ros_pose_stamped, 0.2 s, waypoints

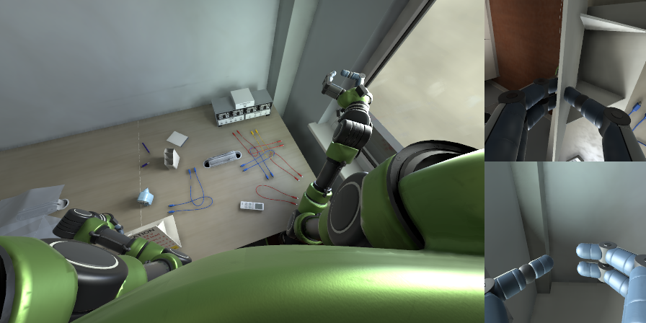R 539 -434 1476, 99 9 13, -8 99 -11, 25, tips 0 -21 130, 12 20 130, -12 20 130. L 229 491 1033, -48 -9 -87, 86 16 -49, 0, tips 0 5 143, 12 -9 145, -12 -9 146. Base. Head -12 62. Camera 95 -13 1818, 46 -10 -88, -21 -98 0
right_pose: {position: {x: 0.5390, y: -0.4340, z: 1.4757}, orientation: {x: -0.068, y: 0.654, z: -0.008, w: 0.753}}
right_gripper: {position: 0.0247}
right_thumb: {thumb_x: 0.0000, thumb_y: -0.0215, thumb_z: 0.1296}
right_index: {index_x: 0.0115, index_y: 0.0204, index_z: 0.1304}
right_middle: {middle_x: -0.0115, middle_y: 0.0204, middle_z: 0.1304}
left_pose: {position: {x: 0.2285, y: 0.4914, z: 1.0333}, orientation: {x: -0.619, y: -0.743, z: 0.196, w: 0.161}}
left_gripper: {position: 0.0000}
left_thumb: {thumb_x: 0.0000, thumb_y: 0.0052, thumb_z: 0.1434}
left_index: {index_x: 0.0115, index_y: -0.0088, index_z: 0.1455}
left_middle: {middle_x: -0.0115, middle_y: -0.0088, middle_z: 0.1457}
base: {forward: 0.0000, left: 0.0000, turn_left: 0.000}
head: {pan: -0.211, tilt: 1.081}

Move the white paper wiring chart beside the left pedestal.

right_pose: {position: {x: 0.5390, y: -0.4341, z: 1.4756}, orientation: {x: -0.068, y: 0.654, z: -0.008, w: 0.753}}
right_thumb: {thumb_x: 0.0000, thumb_y: -0.0215, thumb_z: 0.1297}
right_index: {index_x: 0.0115, index_y: 0.0204, index_z: 0.1305}
right_middle: {middle_x: -0.0115, middle_y: 0.0204, middle_z: 0.1305}
left_pose: {position: {x: 0.2209, y: 0.5417, z: 1.0348}, orientation: {x: -0.619, y: -0.743, z: 0.195, w: 0.164}}
left_thumb: {thumb_x: 0.0000, thumb_y: -0.0118, thumb_z: 0.1344}
left_index: {index_x: 0.0115, index_y: 0.0082, index_z: 0.1375}
left_middle: {middle_x: -0.0115, middle_y: 0.0092, middle_z: 0.1367}
base: {forward: 0.0001, left: -0.0002, turn_left: 0.000}
head: {pan: -0.214, tilt: 1.080}
